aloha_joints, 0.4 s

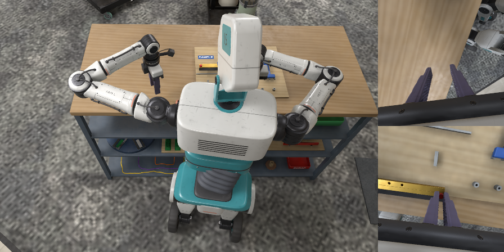R joints 87 34 -85 112 -91 94 -112, 397 -108 44, 0 0 -100, 18 -98 0, 10. L joints 114 82 -98 133 103 -99 -5, 305 324 109, -1 0 -100, -83 -55 1, 45. Torso joints 329. Base. Camera -572 52 1206, 53 7 -84, 15 -99 2
[1.988, 1.433, -1.714, 2.323, 1.806, -1.730, -0.081, 0.35, 1.524, 0.588, -1.490, 1.962, -1.585, 1.641, -1.948, 0.08, 0.329, 0.000, 0.000, 0.000]

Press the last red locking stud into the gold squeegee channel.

[1.987, 1.431, -1.714, 2.321, 1.806, -1.730, -0.082, 0.35, 1.506, 0.590, -1.504, 1.962, -1.609, 1.624, -1.950, 0.00, 0.329, 0.000, 0.000, 0.000]
